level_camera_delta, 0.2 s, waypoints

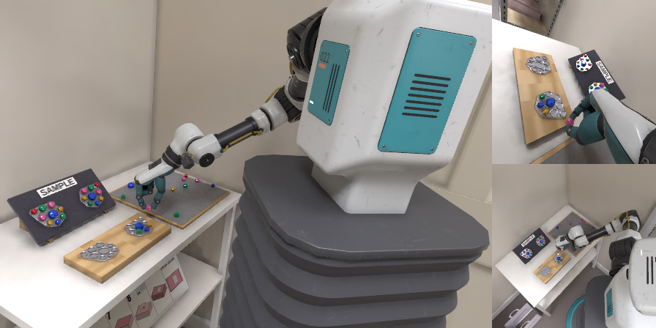R -200 528 879, 1 100 0, -96 1 -28, 3, tips 15 34 124, 16 60 126, 6 45 63, -10 43 56, -22 42 51. Base. Camera 591, 6 38 92, 99 -15 0

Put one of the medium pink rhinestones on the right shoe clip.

R499499471500511501497t501512497i502488496m500500500r500499500l501500500 B500500500
